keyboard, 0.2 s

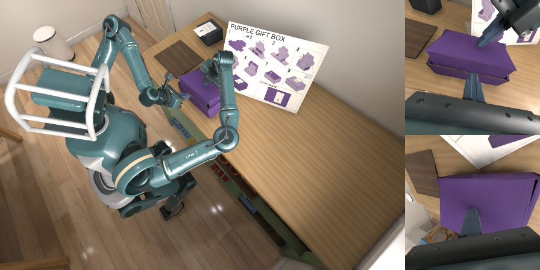R -63 744 647, -39 88 27, 68 47 -56, 0. L -153 747 580, 56 67 48, 65 1 -76, 0. Base. Camera 1698, -10 89 45, 99 11 0

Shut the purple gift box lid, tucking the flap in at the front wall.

L> a14 r10 w1
